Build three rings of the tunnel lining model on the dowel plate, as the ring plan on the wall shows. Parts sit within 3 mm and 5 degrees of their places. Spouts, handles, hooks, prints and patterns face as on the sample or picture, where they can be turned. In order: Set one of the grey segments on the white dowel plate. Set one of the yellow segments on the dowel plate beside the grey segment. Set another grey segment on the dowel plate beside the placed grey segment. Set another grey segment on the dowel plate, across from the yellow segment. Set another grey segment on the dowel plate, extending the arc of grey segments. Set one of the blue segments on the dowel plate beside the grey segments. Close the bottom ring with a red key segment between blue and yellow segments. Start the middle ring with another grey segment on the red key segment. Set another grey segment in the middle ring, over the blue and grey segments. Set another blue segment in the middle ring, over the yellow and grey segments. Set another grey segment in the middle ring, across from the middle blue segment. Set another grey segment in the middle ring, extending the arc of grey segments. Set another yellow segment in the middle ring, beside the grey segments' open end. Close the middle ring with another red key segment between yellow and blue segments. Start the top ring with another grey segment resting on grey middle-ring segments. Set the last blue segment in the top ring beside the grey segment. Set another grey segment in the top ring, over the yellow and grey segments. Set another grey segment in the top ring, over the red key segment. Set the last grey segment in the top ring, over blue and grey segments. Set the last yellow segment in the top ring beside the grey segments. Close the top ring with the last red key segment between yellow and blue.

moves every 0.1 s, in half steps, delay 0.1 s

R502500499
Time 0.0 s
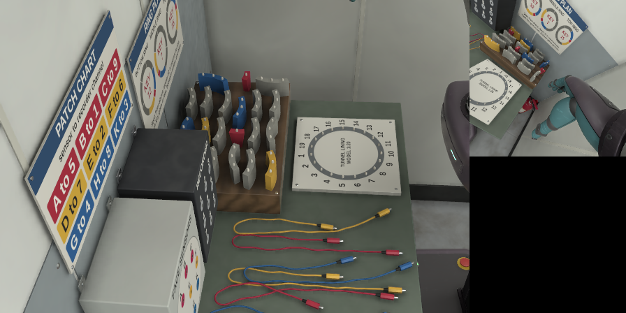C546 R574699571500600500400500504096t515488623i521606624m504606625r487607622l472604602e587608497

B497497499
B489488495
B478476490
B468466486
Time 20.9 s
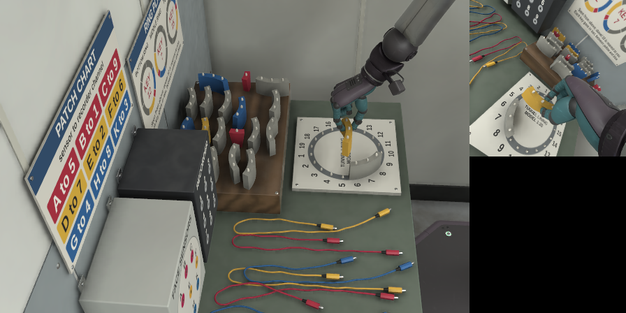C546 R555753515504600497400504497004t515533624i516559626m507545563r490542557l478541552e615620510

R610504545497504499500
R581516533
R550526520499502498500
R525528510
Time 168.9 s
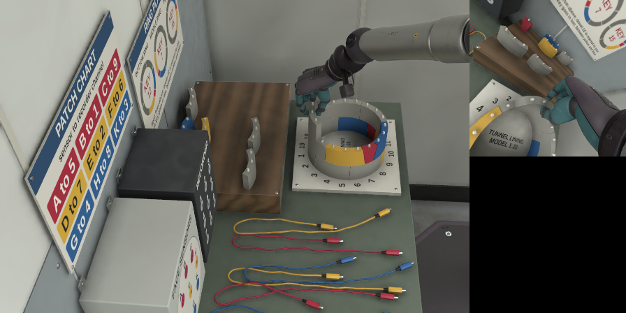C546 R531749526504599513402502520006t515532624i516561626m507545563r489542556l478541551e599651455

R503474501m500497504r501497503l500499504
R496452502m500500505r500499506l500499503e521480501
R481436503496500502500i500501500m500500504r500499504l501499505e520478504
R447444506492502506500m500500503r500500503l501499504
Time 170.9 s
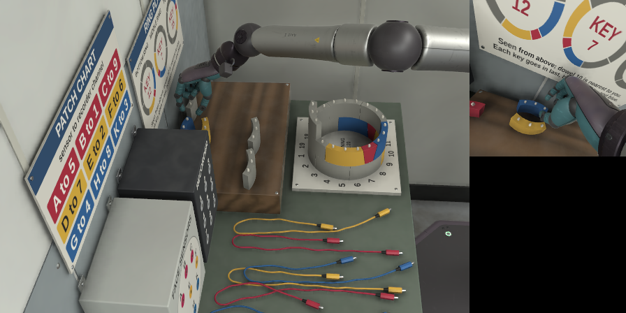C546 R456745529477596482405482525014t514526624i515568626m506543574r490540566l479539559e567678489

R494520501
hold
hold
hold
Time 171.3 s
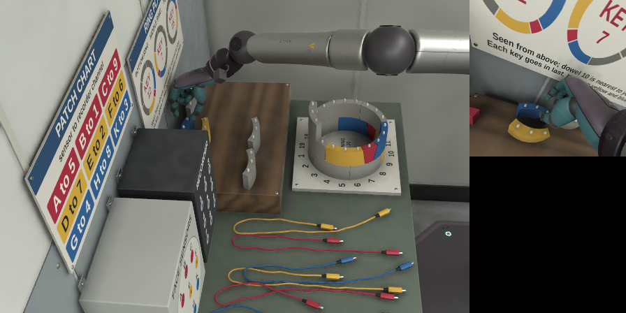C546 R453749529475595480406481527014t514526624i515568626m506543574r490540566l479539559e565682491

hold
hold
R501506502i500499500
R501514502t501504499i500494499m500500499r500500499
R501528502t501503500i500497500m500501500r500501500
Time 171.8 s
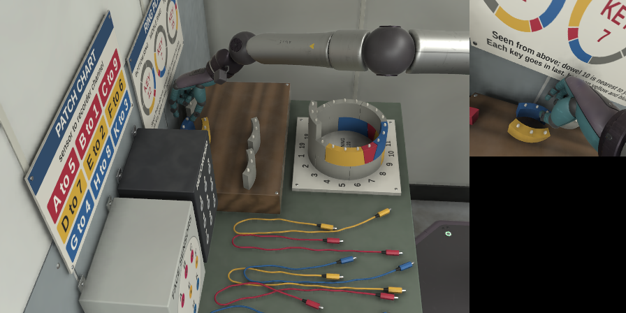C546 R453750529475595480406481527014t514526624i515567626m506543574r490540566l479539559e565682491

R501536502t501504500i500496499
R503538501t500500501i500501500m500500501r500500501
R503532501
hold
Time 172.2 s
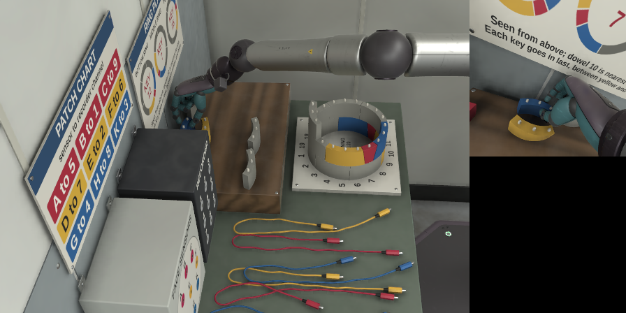C546 R453756529475595480406481527009t515529624i516564625m506544574r490540566l479539559e564685492

hold
R503500501
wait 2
Rt500506500i500496501
hold
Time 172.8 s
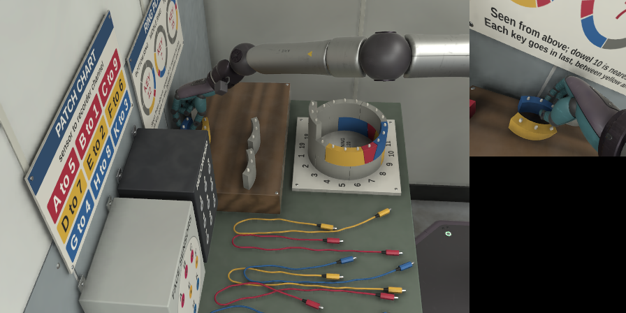C546 R453757529475595480406481527010t515529625i516565625m506543574r490540566l479539559e564686492

Rt500506500i500495500
Rt500501499i501492499
Rt500504498i501494498
Rt501509497i502490497m500500498r500500498l500500498
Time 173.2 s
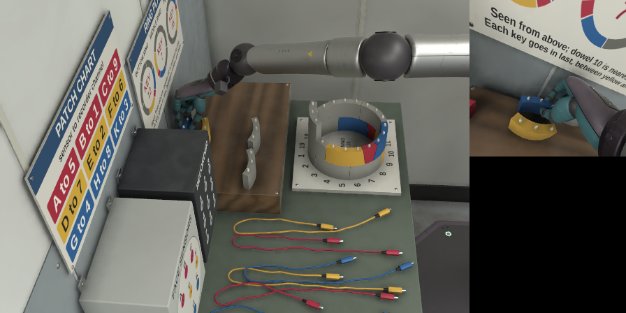C546 R453757529475595480406481527005t515532625i516560626m506543574r490540566l479539559e564686492

Rt501515496i502488496m500500497r500500497l501500497
Rm500500497r500500497
R503492501m500500497r500500497l501501497
R503482501m500500497r500500497
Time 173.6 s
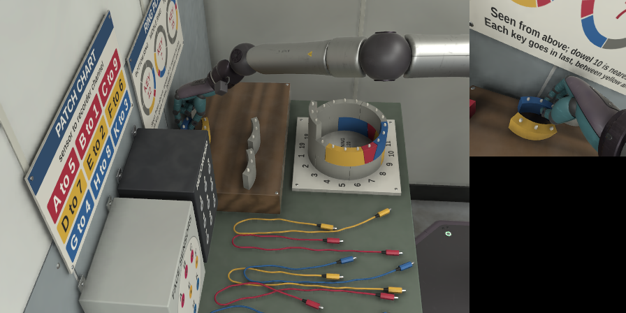C546 R453757529475595480406481527003t515534624i516560626m506544572r490540563l479539557e564686492

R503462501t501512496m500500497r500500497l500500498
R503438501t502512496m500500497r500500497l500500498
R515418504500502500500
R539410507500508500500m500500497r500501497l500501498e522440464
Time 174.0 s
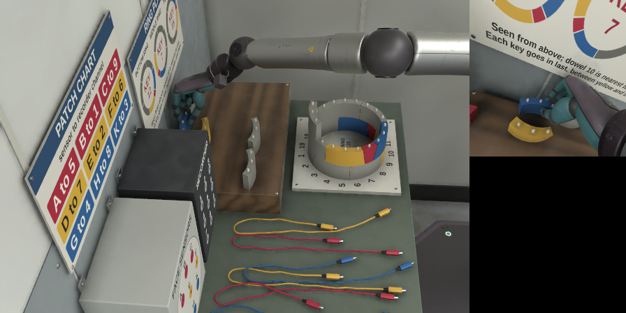C546 R453751529475595480406480527003t515534624i516560626m506544568r490540560l479540554e565683491

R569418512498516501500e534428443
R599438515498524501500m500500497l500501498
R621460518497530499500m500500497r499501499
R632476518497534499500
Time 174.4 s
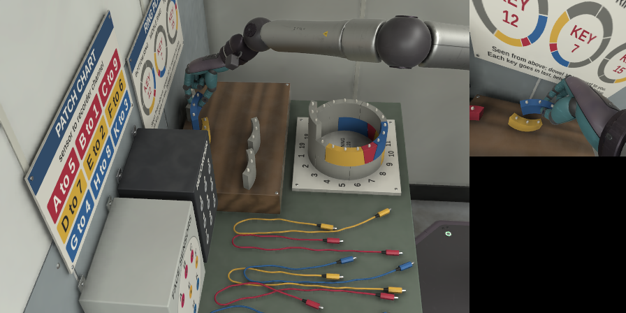C546 R464739531473594482409480535003t515534624i516560626m507544565r490541557l479541552e570672483

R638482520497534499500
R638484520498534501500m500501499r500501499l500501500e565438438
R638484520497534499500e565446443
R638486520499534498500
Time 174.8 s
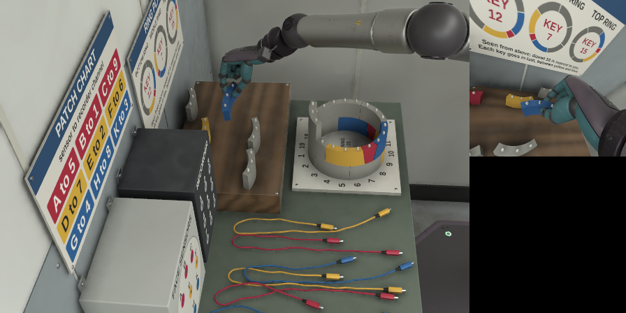C546 R485735534469594486417480553003t515534624i516560626m507544563r490542556l478542551e580659472

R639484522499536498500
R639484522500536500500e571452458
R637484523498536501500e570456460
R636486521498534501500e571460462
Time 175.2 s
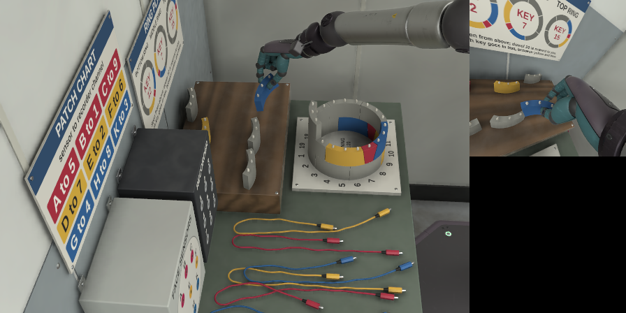C546 R507733537467594492430481568003t515534624i516560626m507545562r490542556l478542551e592650464

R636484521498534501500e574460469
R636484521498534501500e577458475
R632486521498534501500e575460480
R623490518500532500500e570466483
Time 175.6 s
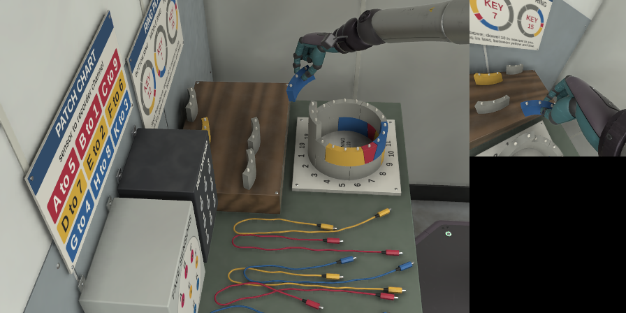C546 R529730541464593498444481581003t515534624i516560626m507545562r490542556l478542551e604644458

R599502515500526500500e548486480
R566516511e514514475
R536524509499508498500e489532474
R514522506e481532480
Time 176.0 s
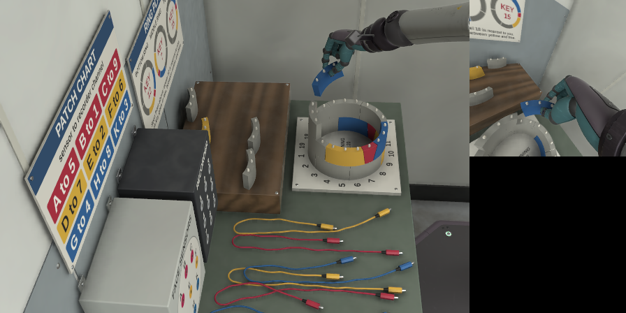C546 R544731543464593502456481588003t515534624i516560626m507545562r490542556l478542551e612641454

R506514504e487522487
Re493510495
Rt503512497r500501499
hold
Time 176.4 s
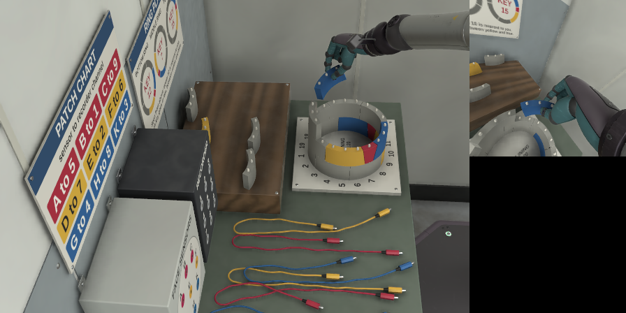C546 R545733543465594502456481588003t515534624i516560626m507545562r490542556l478542551e610646451

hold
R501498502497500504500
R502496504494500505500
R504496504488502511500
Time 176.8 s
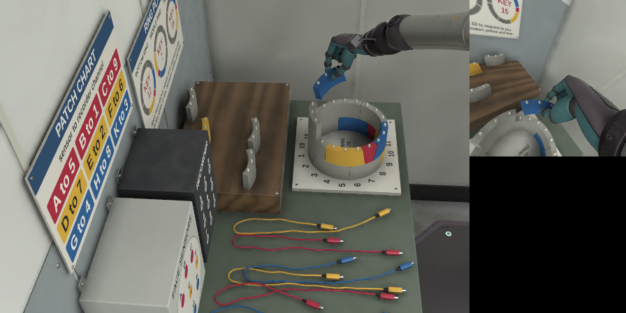C546 R545733543464593502456482588003t516534625i516560626m507545562r490543556l478542551e610646451

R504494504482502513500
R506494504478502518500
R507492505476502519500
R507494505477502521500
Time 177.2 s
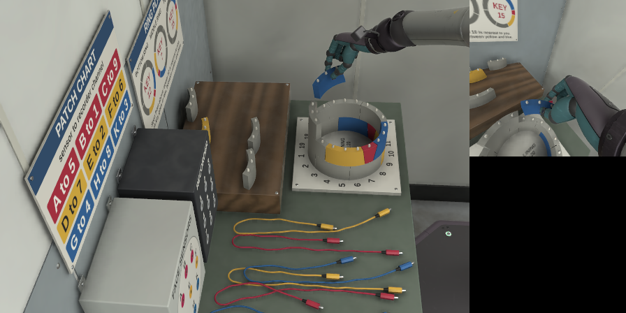C546 R545733543457590493459487590003t516534625i516560626m507545562r490543556l478542551e608645453

R505496506479502520500
R504514503481502516500
R501534502486502512500
R499554498e443558493
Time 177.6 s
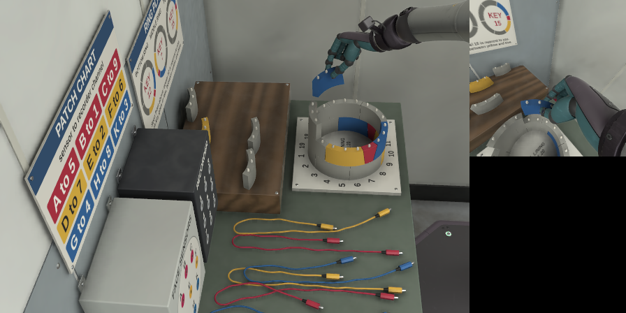C546 R545732543449584484461493592003t516534625i516560626m507545562r490543556l478542551e605644457

R496562497e441572485
R497558499e450570485
R500548500e461556488
R503538501e471544492
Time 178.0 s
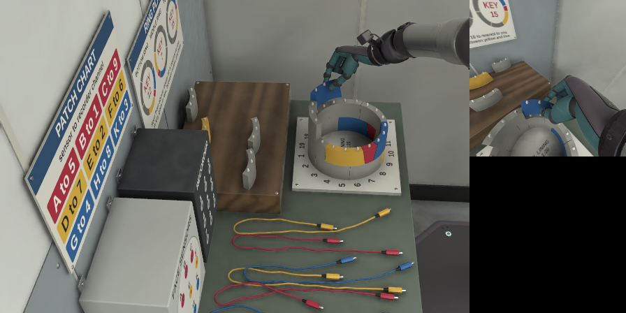C546 R544743543446582482461495592003t516534625i516560626m507545562r490543556l478542551e596654455

R503530501e478536496
R503526501
R502524499t500511496
R501522497
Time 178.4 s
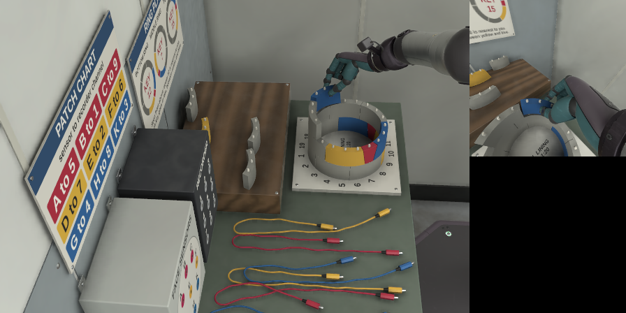C546 R545747543446582482462495592003t517535624i516560626m507545562r490543556l478542551e592660454

hold
Rt498507498i502485495
Rt497505499
hold
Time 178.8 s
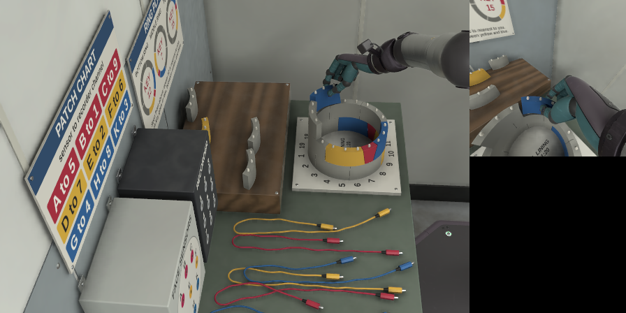C546 R545748543446582482462495592001t519538623i516563627m507545562r490543556l478542551e590662454

hold
R500502496
R500496496
R501486497t497508498
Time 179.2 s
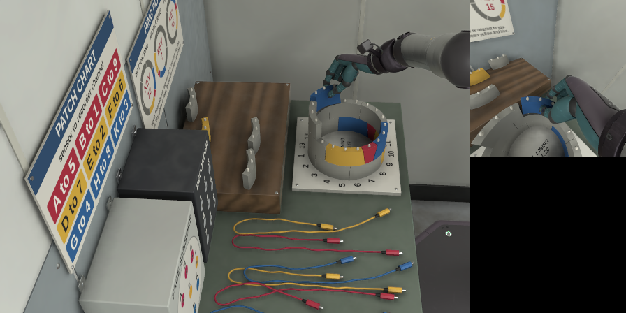C546 R545748543446582482462495592002t518536624i516562626m507545562r490543556l478542551e590662454

R501480497
R502480499
R500482500t501512496
hold
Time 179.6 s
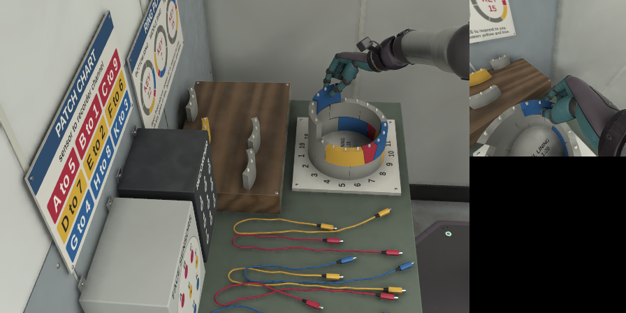C546 R545746542447583482461495592004t514533625i516559626m507545562r490543556l478542551e593658455

hold
hold
hold
R504500503497502499500t503516495i502484494
R502500504496504500500t503517494i502483493
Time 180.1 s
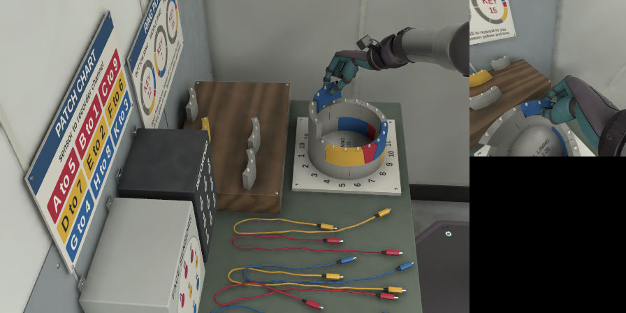C546 R544745542447583482461495592003t514534624i516559626m507545562r490543556l478542551e594657455

R501500502493506499500t503518494e503486510
R499500503490506498500
R501500502490506498500
R499500503492506497500
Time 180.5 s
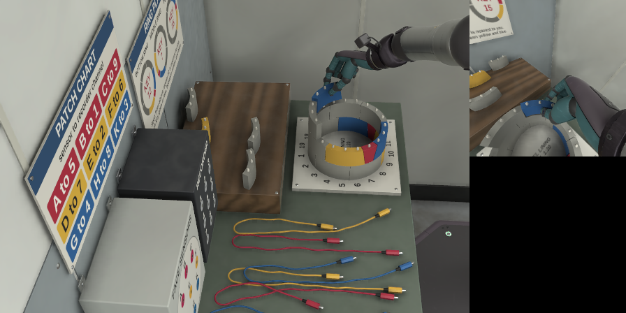C546 R544745542447582480464499593003t514534624i516559625m507545562r490543556l478542551e594655456

R501500502
R501500502497502499500
hold
hold
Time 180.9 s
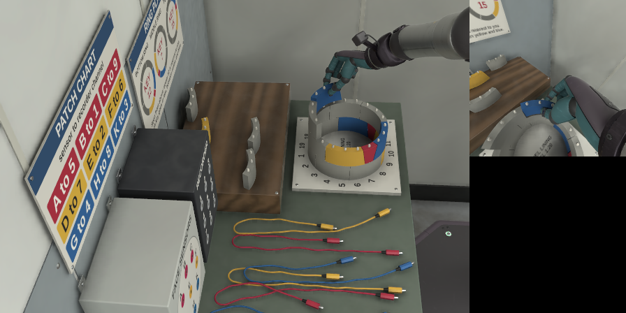C546 R544745543447582479466502594003t514534624i516559625m507545562r490543556l478542551e594652458

hold
R503498501499498503500
R504500503499496503500
R504504503499496503500
R504510503499496503500
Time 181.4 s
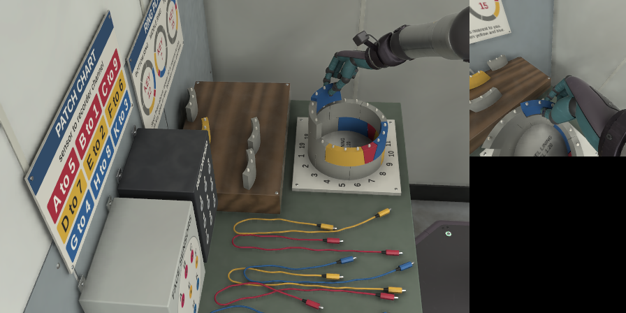C546 R544745542447582478465502594003t514534624i516559625m507545562r490543556l478542551e594652459

R503514501t504518494e482528496
R503518501e483532493
R502518499e485530492
R502518499e488524495
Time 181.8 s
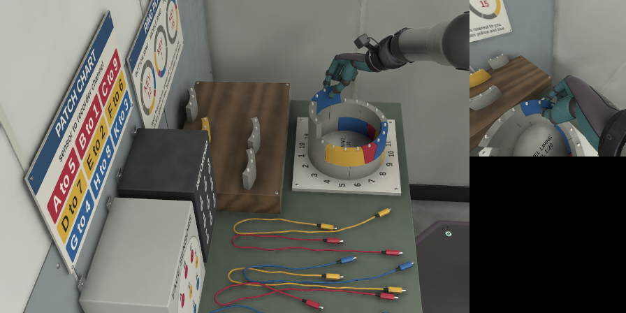C546 R544748543446581477464502593003t515534624i516559625m507545562r490543556l478542551e591656458

R502514499e492516497
Re495512498
hold
hold
R502506499t502513496i502488496
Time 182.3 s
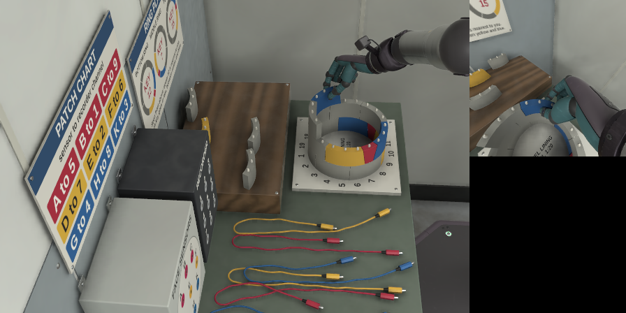C546 R544749543445581477464502593003t516534624i516559625m507545562r490543556l478542551e590658458

R502504499t501505499i501496499
R501502497t500499500i500501500
R499500498t500497500i499503500
R500490500t500495500i499504500
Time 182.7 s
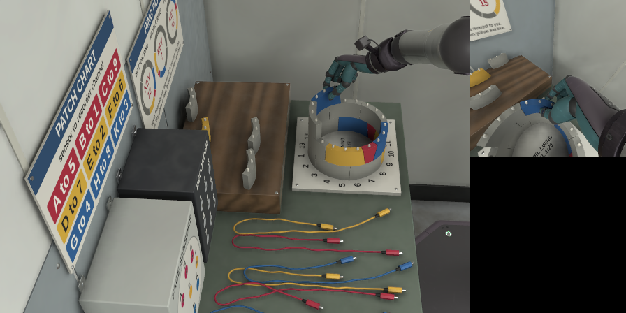C546 R544749542446581477464502593005t516533625i516561625m507545562r490543556l478542551e590658458

R500474500500498500500t499493500i499506500m500499505r500498504l501498503
R493454495503494496500t499495500m500499504r500499504l500499503
R483438484504486494500i500502500m500499507r500498507l501498505e556426514
R465438471507476487500m500500504l500499503e564420517
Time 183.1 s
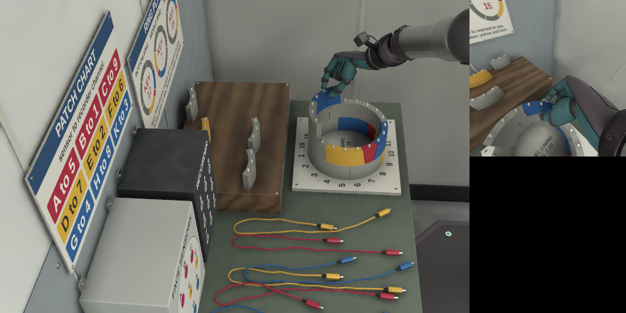C546 R543744541447582476462502592014t515526625i515567625m507544566r490542559l478541554e593654459

R453444461511468481500r500500504e563426522
R444452455514462479500m500500502r500500502l500500502e555438524
R440458452518460478500m500500502r500500502e545450522
R439464450519460479500m500500502r500500502e532468515
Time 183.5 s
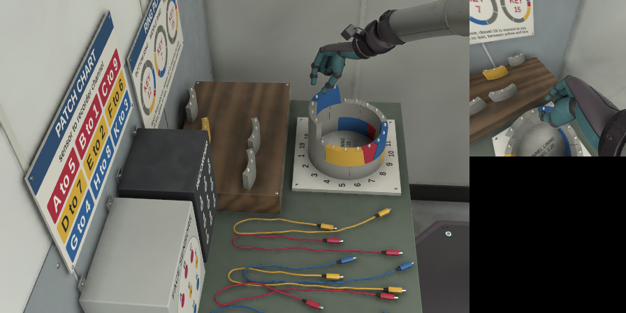C546 R536736535460588473446502584014t515526625i515567625m507543570r490541564l478540557e603641462

R440470447519460479500m500500502r500500502l501500502e518484504
R440476447520460481500m499500502
R442482447522458482500m499500502
R442490447523458484500m500500502
